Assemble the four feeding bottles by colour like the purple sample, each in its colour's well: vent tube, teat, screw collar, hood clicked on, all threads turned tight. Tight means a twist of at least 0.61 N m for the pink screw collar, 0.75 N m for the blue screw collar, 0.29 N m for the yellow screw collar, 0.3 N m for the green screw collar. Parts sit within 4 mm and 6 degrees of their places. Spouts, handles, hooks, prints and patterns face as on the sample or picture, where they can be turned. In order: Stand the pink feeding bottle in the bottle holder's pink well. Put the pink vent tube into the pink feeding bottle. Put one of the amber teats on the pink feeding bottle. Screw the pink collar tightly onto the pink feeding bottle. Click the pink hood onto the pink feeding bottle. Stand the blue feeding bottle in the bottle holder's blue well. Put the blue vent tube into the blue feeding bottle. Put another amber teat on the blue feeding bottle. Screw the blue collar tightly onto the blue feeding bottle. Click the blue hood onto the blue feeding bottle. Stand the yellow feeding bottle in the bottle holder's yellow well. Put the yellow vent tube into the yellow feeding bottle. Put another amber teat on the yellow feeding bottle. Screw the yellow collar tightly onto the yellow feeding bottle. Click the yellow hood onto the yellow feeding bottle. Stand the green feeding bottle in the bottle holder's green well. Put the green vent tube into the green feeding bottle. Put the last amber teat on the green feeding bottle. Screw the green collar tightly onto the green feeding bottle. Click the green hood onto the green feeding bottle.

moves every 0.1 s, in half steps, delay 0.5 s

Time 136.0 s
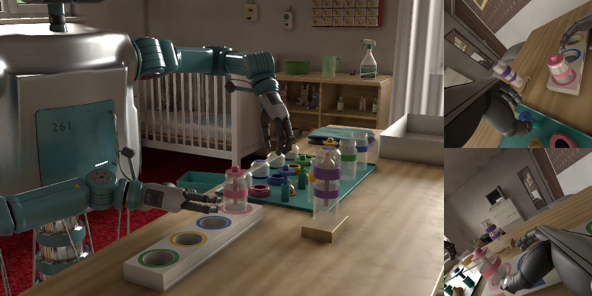C514 R487601527575526561563500422072t515503624i521590625m504590625e374592480 L533586576500600500451500587044t515482625i522424625m504423626e496540664

L506522506
hold
hold
L500500500
hold
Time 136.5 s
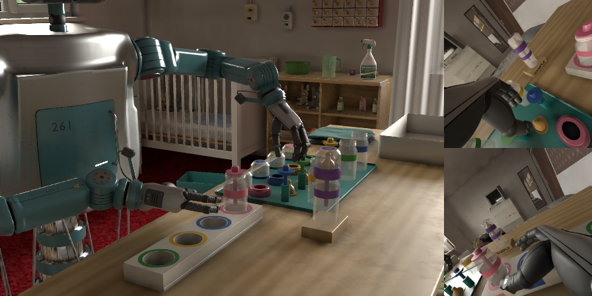C514 R488601527575526561563500422072t515503624i521590625m504590625e374592480 L542594587500600500431500573044t515482625i522424625m504423626e490542668

hold
L500518500
L500538500
L500558498
L500566498
L500560500
L500546500e516490490
